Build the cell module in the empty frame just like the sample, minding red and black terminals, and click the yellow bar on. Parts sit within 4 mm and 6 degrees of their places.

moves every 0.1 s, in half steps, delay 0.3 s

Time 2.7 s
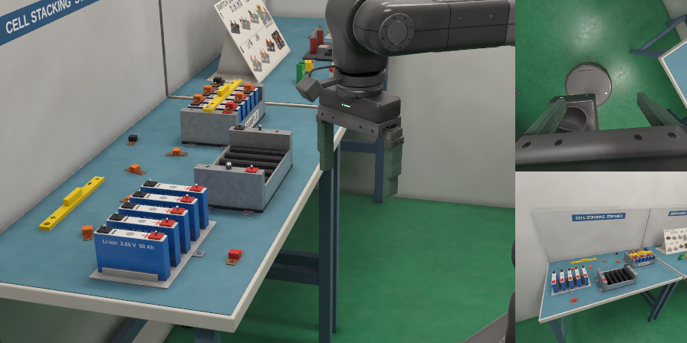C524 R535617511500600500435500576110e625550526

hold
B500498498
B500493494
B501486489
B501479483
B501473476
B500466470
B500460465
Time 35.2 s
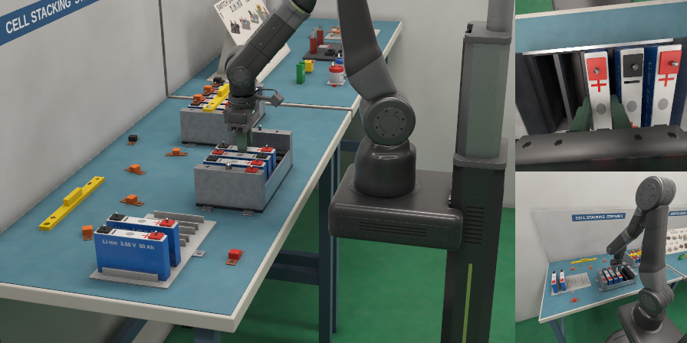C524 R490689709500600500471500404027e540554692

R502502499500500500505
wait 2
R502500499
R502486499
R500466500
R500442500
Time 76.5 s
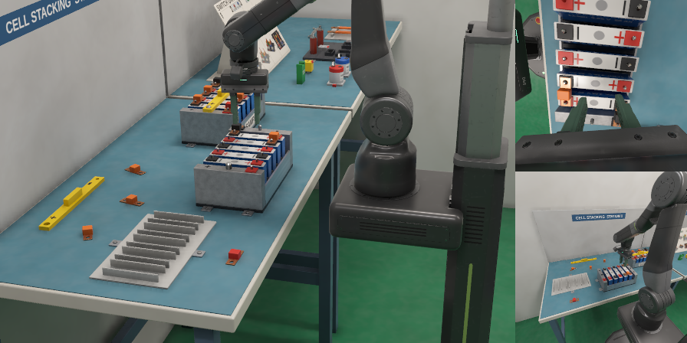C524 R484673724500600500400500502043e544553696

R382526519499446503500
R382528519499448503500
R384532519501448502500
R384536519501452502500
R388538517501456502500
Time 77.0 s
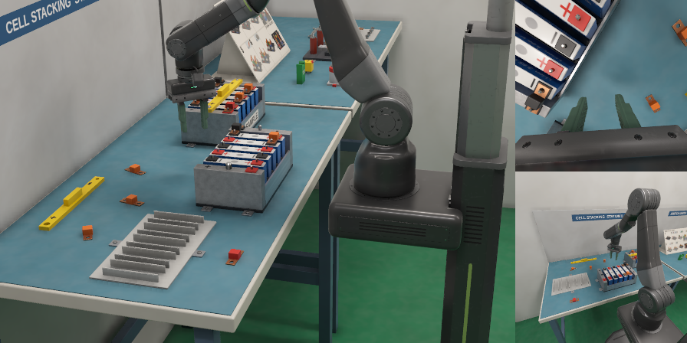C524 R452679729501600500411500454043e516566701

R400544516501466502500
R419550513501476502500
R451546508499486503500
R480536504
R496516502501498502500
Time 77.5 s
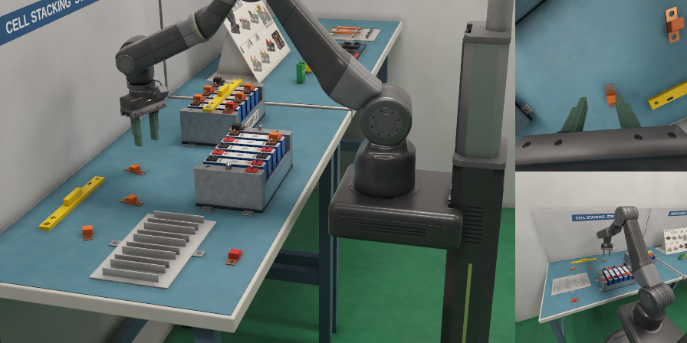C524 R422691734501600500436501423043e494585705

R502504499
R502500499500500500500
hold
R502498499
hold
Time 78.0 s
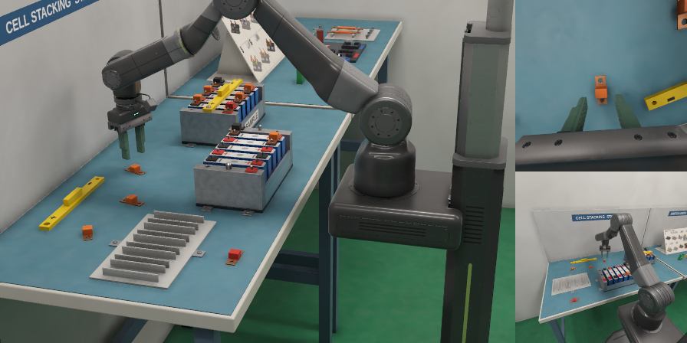C524 R417697735500600500440500420043e490589705

hold
R504498500
R504496500
hold
hold
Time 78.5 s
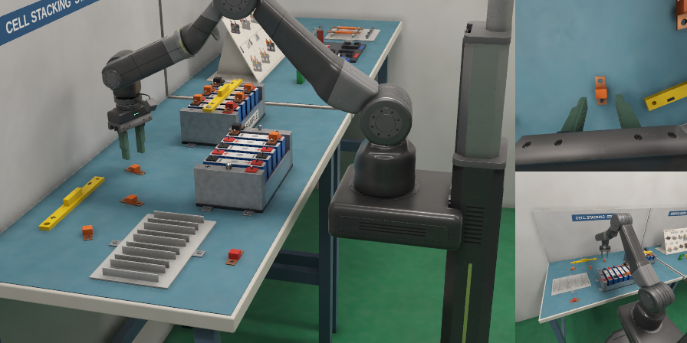C524 R417697735500600500440500420043e490589705

hold
R500510500500502500500
R499522498500504500500
R499536498
R502542499
R503538501
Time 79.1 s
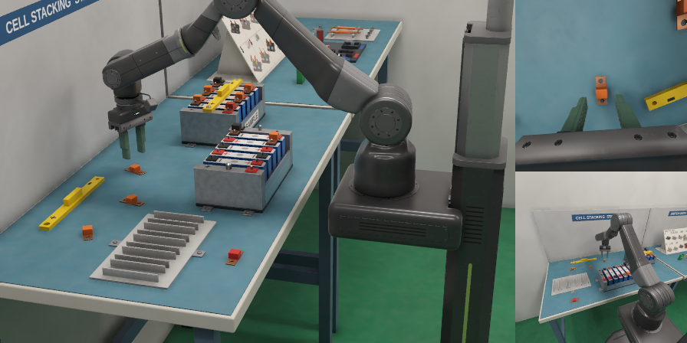C524 R418698735500600500439500421043e489590706

R503524501
R502510499
hold
hold
hold
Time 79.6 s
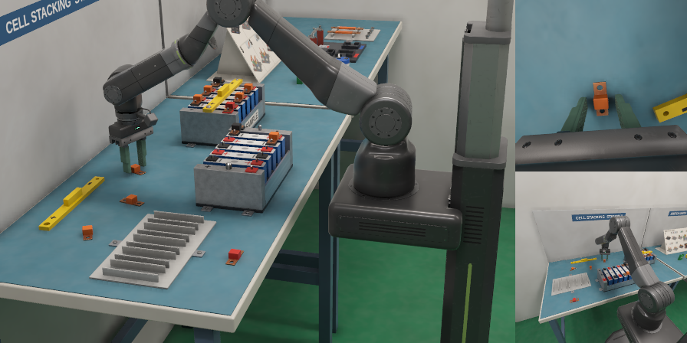C524 R417707735500600500438500421043e487593706

R500498500500500500460
R500498500500500500460
R503500501500500500460
R503498501500500500460
R502498499
hold
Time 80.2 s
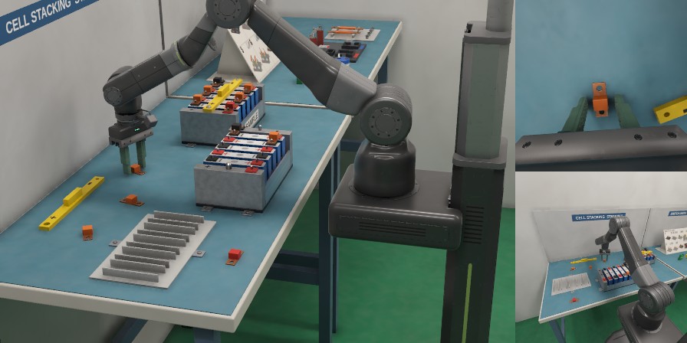C524 R417707735500600500438500421030e486594706

R502490499
R502472499
R502448499
R502424499
R516422496500506500500
R539444490500514500500
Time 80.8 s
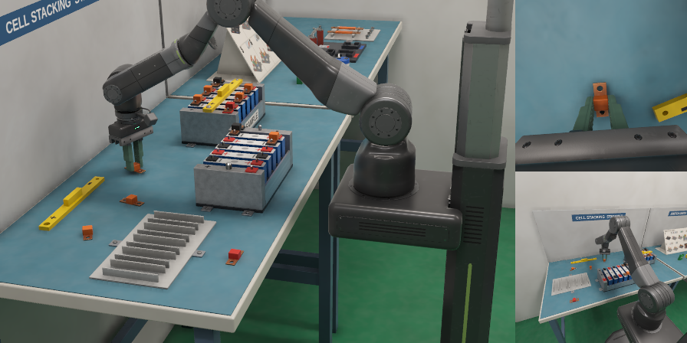C524 R417704735501600500438500421021e488591706

R568460482500530500500
R598460474500550500500
R616456466500564500500
R622454466500574500500
R622454466499578498500
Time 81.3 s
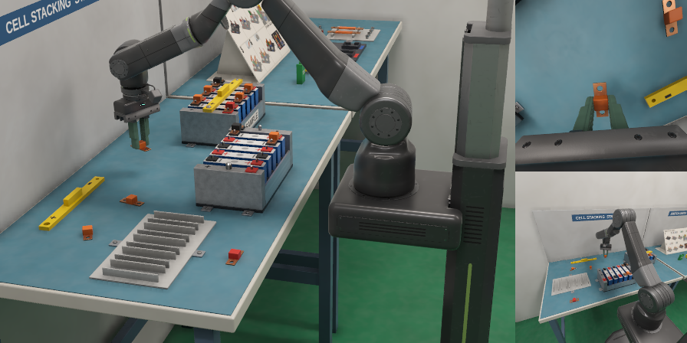C524 R427688732500600500426500433021e502576703

R622454466499580498500
R620460467499576498500
R619468467499566498500
R599480471499550498500
R568496480499532498500
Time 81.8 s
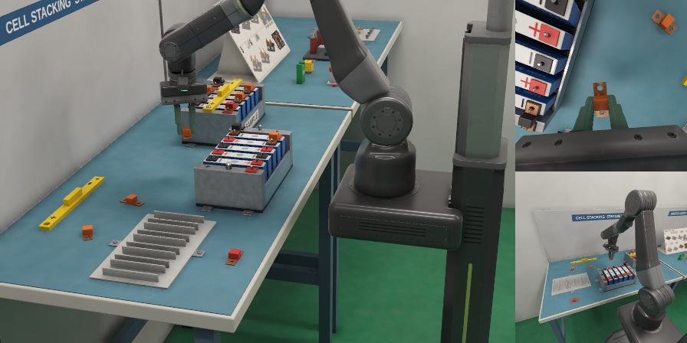C524 R460676723500600500400500496021e530558697

R535506490500516500500
R512504497
hold
hold
hold
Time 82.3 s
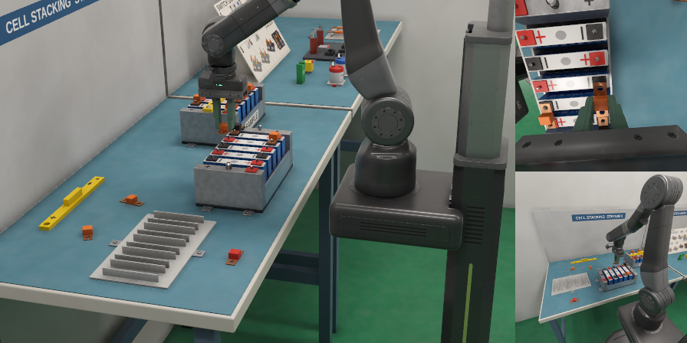C524 R479674718500600500404500529021e543553694

hold
hold
R500502500
hold
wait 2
R501510502
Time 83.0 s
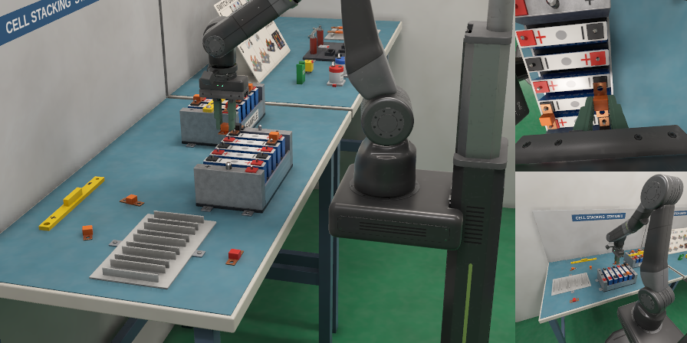C524 R478674718500600500404500529021e543553694

R501522502
R501528502
R503524501
R503522501
R502516499
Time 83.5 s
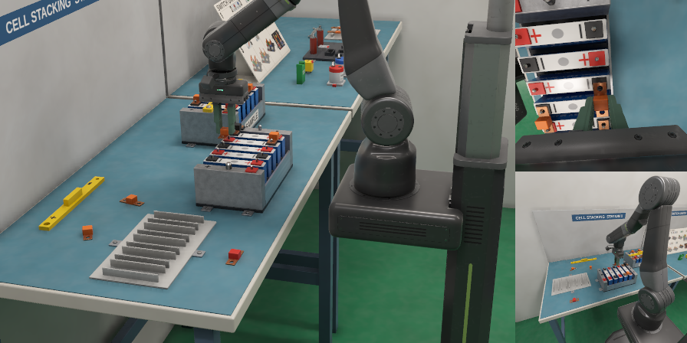C524 R478678718500600500404500529021e540554695

R500508500
hold
R502502499
hold
R502502499500500500513
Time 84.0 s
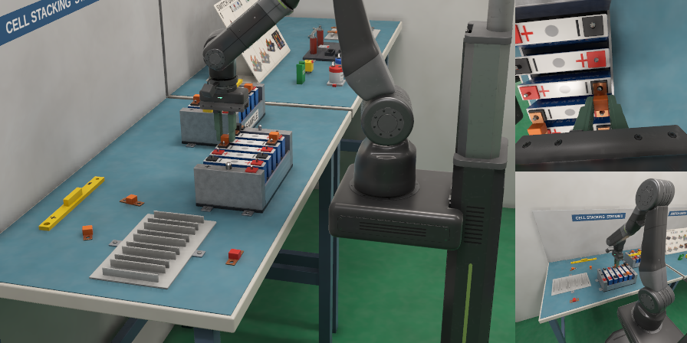C524 R478682718500600500404500529021e537555695

hold
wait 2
R500498500
R500484500
R500468500
R491458495500494500500
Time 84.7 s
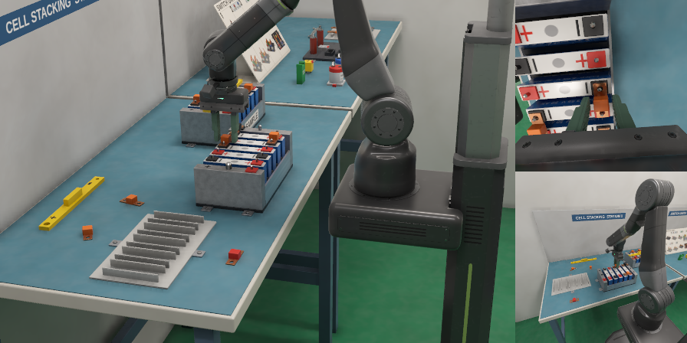C524 R478682718500600500404500529034e537555695

R477458486500486500509
R446476471500470500500
R421496457500452500500
R405518449500434500500
R399532447500424500500
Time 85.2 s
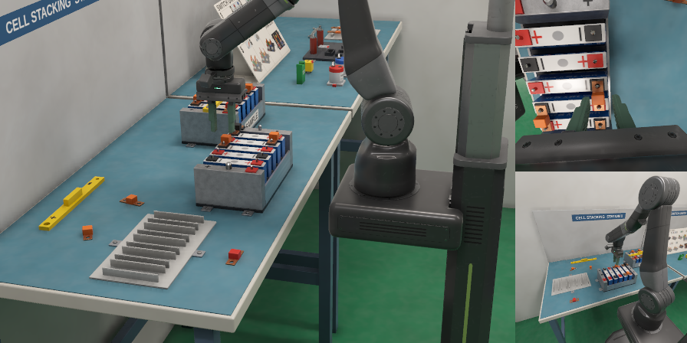C524 R474674716500600500402500522034e539555693

R399540447500420500500
R399544447500418500500
R401548446498420501500
R403552450499426503500
R411552453499436503500
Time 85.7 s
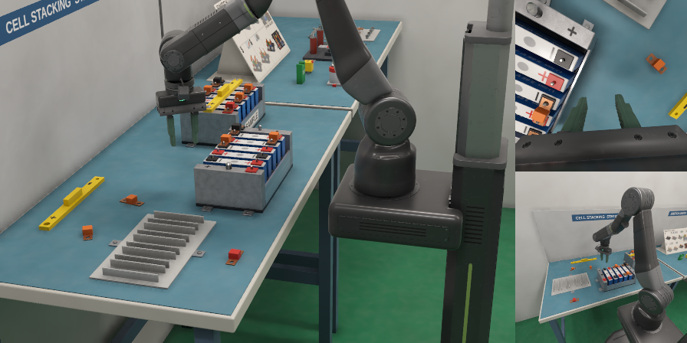C524 R448680702501600500409501458043e516565688

R421548457499450503500
R447540472499468503500
R472530486501484502500
R492514497
R498504501
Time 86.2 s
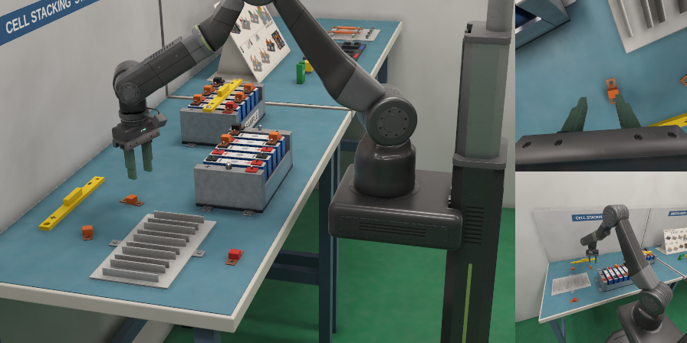C524 R424694690501600500448500415043e497580682

hold
hold
R503498501
hold
R503496503
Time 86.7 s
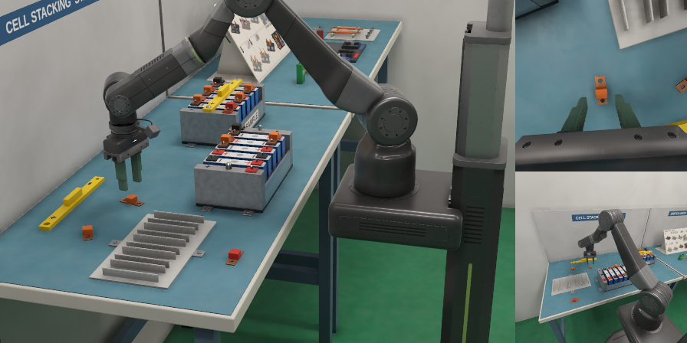C524 R422697689500600501451501413043e495582681

hold
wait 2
R502508499498498501500
R500520500
R500536500500498500500
R502544499
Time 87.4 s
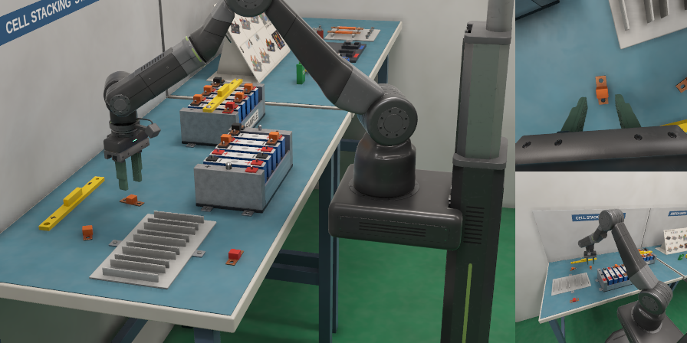C524 R422698689500600500451500413043e495582681

R502536499
R503524501
R503512501
hold
hold
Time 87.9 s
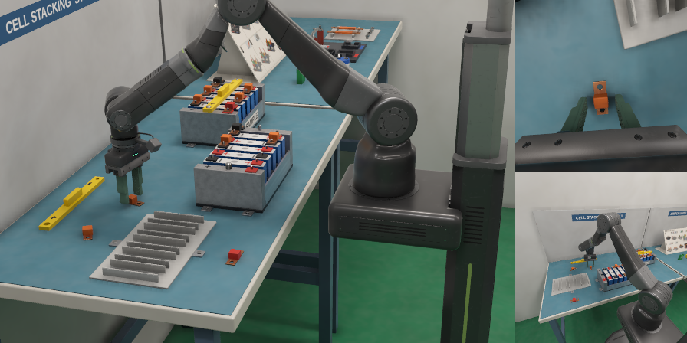C524 R422707689500600500452500412043e491587681

R503498501500500500460
R503498501500500500460
R503498501500500500460
R503498501500500500460
hold
hold
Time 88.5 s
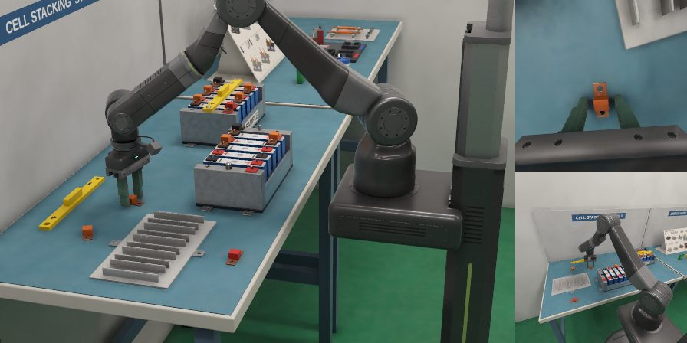C524 R422707689500600500452500412021e491587681

R501494502
R501480502
R503458501
R502426499
R507402501
R528402505500508500500
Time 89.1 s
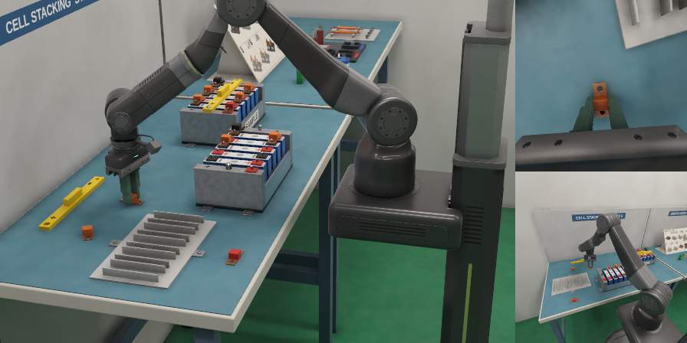C524 R422706689500600500452500412021e492586681

R558418508500520500500
R591438514499536498500
R615450516499552498500
R630462519500564500500
R634470519500570500500
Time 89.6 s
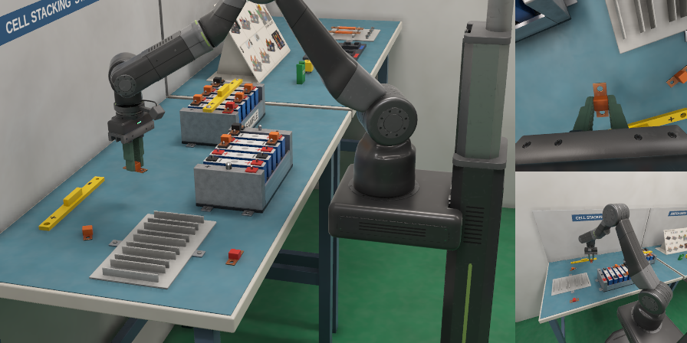C524 R430683690500600500444500417021e509570683

R634476519499574498500
R634478519499578498500
R636482519499576498500
R636486519502572499500
R630494519502564499500
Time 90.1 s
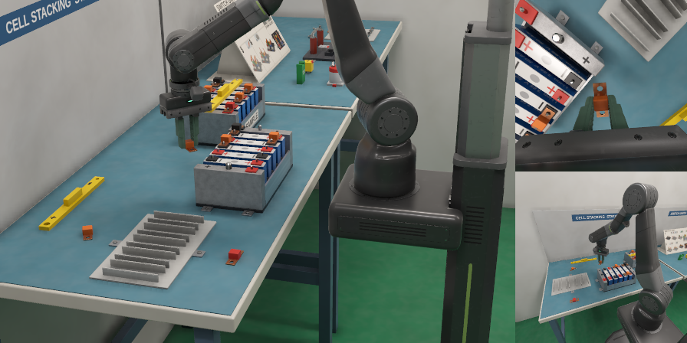C524 R461674694500600500409499459021e532557686

R620500517499554498500
R587510511499536498500
R551514507499518498500
R519512503
R505504502500502500500
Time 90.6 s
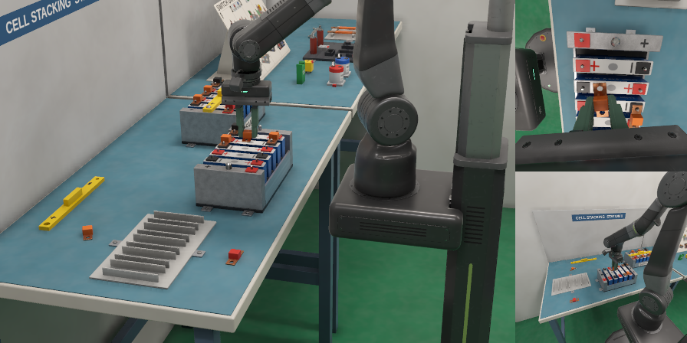C524 R498672700499600500403500524021e565550690

hold
hold
hold
hold
R497500499
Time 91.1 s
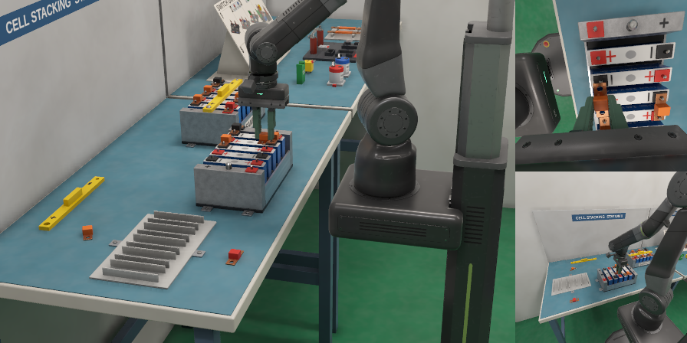C524 R502674700500600500404500529021e566549690

R497502499
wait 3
R500512500
R500524500
R500528500
R500526500
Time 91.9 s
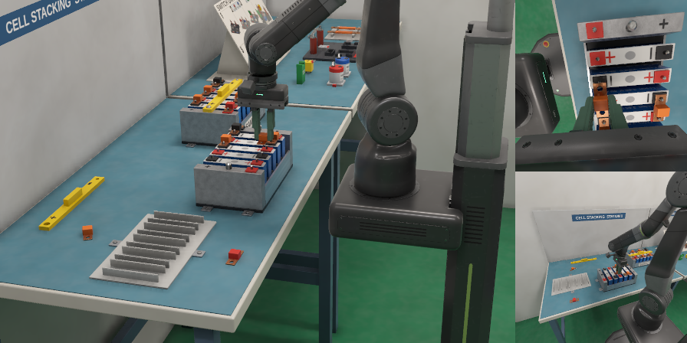C524 R502674700500600500404500529021e565550690

R500522500
R500516500
R500508500500498500500
hold
hold
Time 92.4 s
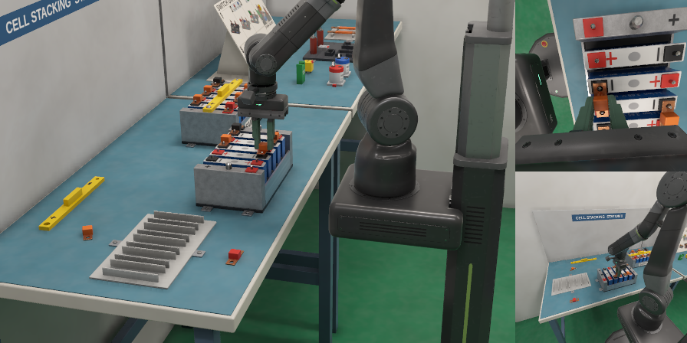C524 R501681700500600500404500529021e558550689

R500502500500500500513
hold
hold
hold
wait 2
R503498501
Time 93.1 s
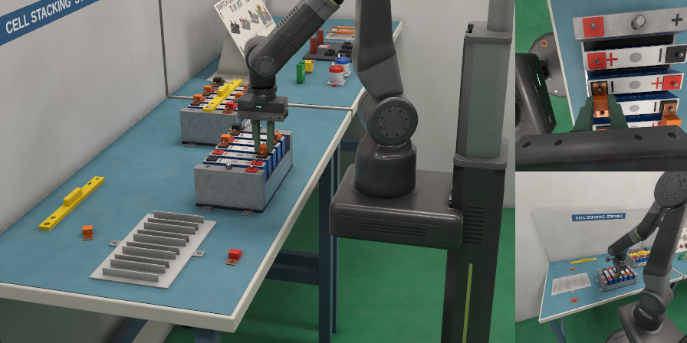C524 R501682700500600500404500528034e557550689

R503484501
R497468499
R486454493
R470452485500498500509
R437464468500494500500
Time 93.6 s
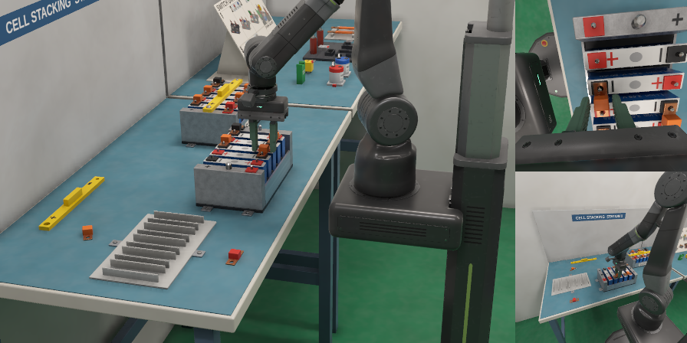C524 R502680700500600500404500528034e561550690

R407482455500490500500
R391498446500486500500
R387508443500484500500
R389516443500484500500
R390522444500484500500
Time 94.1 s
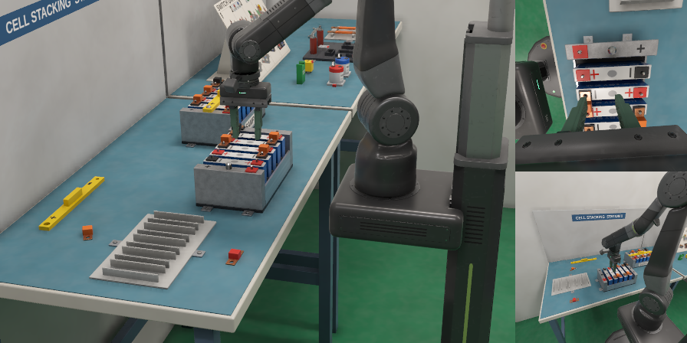C524 R489671694500600500403500524043e557550688

R390526444498482501500
R390528444498480501500
R391530446499482503500
R391530446501482502500
R391532446501482502500
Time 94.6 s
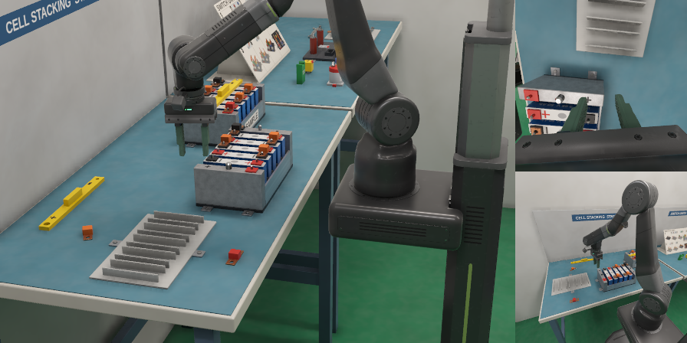C524 R459676678501600500400501509043e530559680

R392534446498484501500
R393536447498484501500
R394536449499484503500
R401538451499488503500
R412538457499490503500
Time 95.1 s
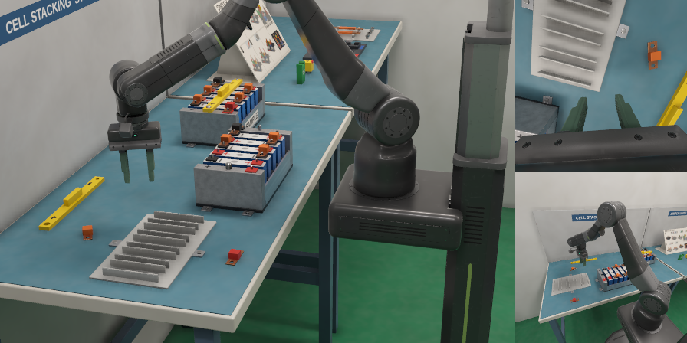C524 R426685662501600500400501491043e501579668

R440534471
R468528485
R490514496
hold
R503498501500498500500
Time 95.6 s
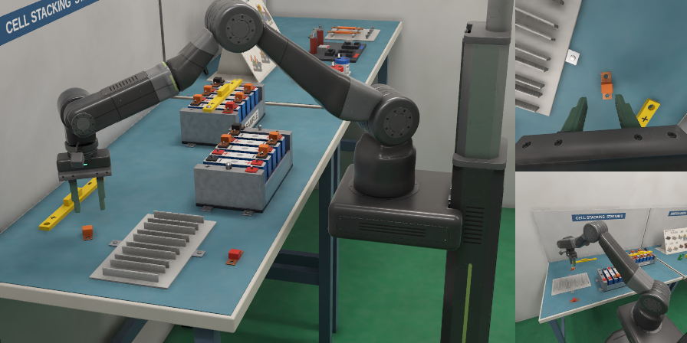C524 R404696651501600500402501482043e487598662

hold
R503498501500500500500
R503500501
R503508501
R500520500500502500500
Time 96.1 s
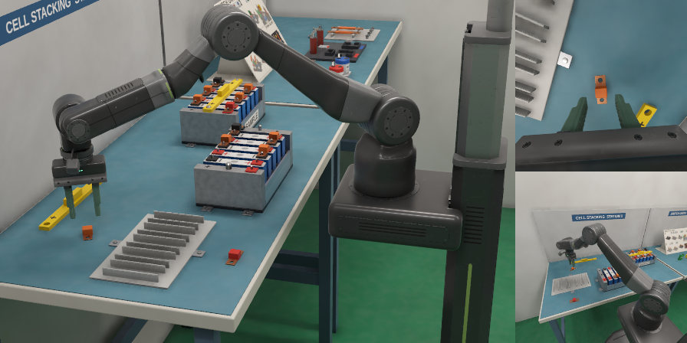C524 R403697650500600500402500481043e486599661

R500532500
R502540499
R503536501
R503524501
R503510503
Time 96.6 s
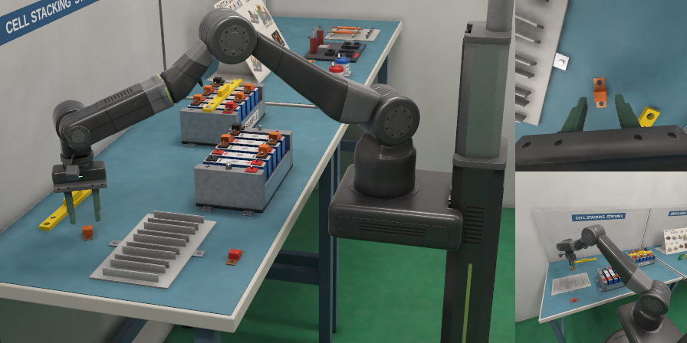C524 R402701650500600500402501482043e485602661

hold
hold
hold
hold
hold
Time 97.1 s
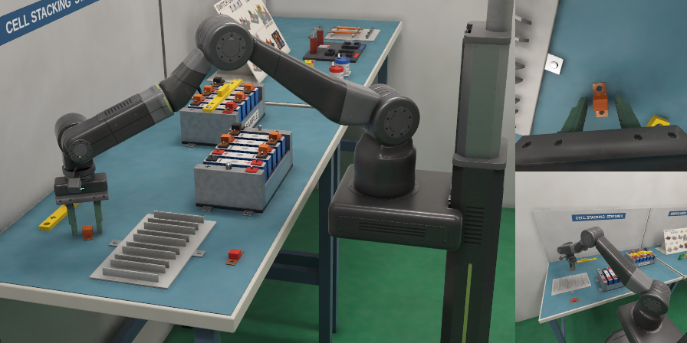C524 R403708650500600500402501482043e483604660

R503496501
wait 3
R503498503498500501460
R503498503498500501460
R503496501500500500460
hold
R503498501500500500476
hold
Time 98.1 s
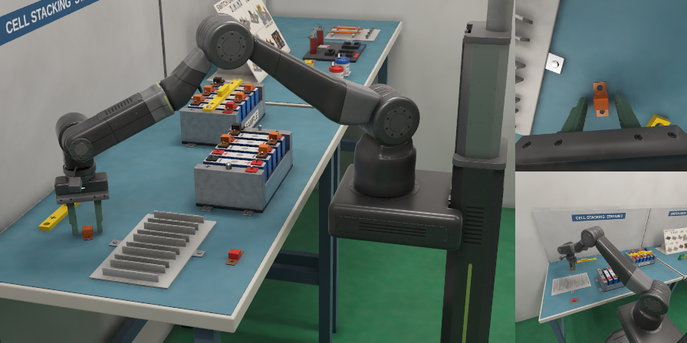C524 R403707650500600500402500482034e484604661

R503490501
R503474501
R503450501
R503428501
R509428507500502500500
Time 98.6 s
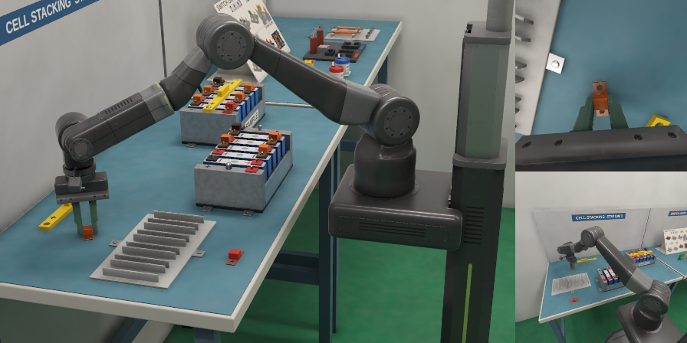C524 R403707650501600500402501482021e484604661

R524446516500504500500
R549462534500506500500
R574468551500512500500
R592468563500516500500
R600466568500518500500
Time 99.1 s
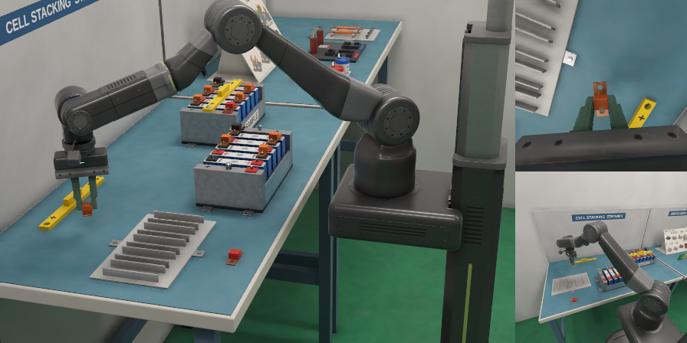C524 R405692652500600500401500483021e489595663

R603466569502520499500
R603464569502522499500
R603466569499522498500
R603466569499524498500
R603466569502524499500
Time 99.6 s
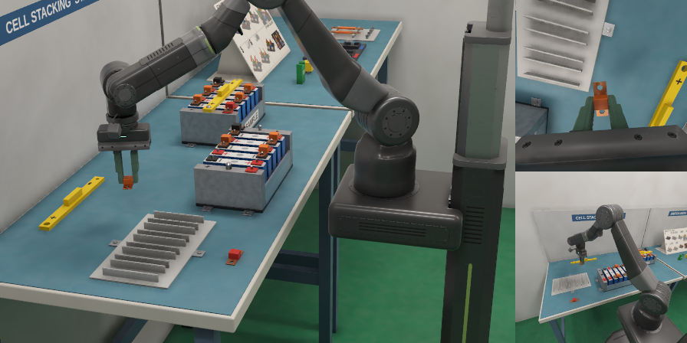C524 R431683670500600500400500500021e510571675

R603468569502522499500
R600474568500518500500
R595482566499516498500
R577492554501512497500
R552502535502508499500
